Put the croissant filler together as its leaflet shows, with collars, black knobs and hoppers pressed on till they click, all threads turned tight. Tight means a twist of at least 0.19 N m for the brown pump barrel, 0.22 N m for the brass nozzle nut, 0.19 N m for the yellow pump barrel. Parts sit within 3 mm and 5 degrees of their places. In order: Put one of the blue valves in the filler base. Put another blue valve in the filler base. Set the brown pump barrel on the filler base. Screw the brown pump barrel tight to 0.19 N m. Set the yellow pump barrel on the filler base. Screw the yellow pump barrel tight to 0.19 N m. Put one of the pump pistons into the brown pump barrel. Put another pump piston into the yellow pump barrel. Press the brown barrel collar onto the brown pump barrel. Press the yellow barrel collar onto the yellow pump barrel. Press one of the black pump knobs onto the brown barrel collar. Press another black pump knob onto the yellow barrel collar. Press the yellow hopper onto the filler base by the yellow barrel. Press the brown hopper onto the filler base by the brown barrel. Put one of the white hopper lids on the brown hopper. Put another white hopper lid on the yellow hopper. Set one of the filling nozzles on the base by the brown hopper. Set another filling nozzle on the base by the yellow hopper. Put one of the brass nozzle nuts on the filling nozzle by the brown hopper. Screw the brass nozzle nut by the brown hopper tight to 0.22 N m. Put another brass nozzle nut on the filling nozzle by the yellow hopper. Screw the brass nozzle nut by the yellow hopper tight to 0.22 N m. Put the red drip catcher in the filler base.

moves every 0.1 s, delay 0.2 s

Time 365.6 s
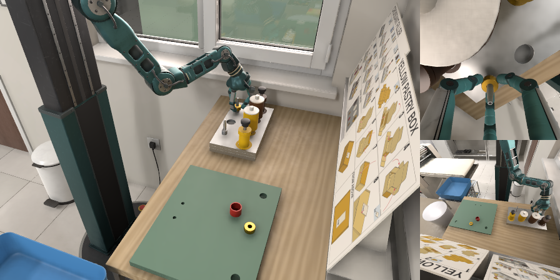C538 R530685544500600500400500510031t500477653i520511653m479512653e458636510

R500500501500551500500t500523487i471483480m531482480
R500499501500551500500t500526485i469482477m533481477
R500499500500550500500t500525486
R501499500500550500500
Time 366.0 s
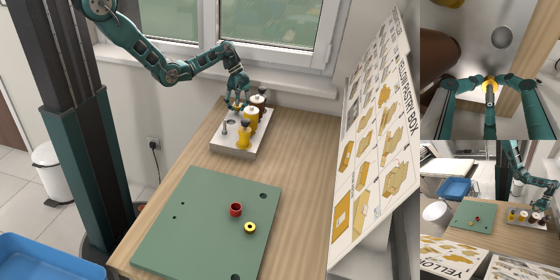C538 R530685544500600500431500573026t500478651i518510651m481511652e465629518

R501499500500551500500
R501499500500551500500t500522489i472484482m529483481
R501498500500547500500t500524487i469482479m532481478
R501498500499531500500
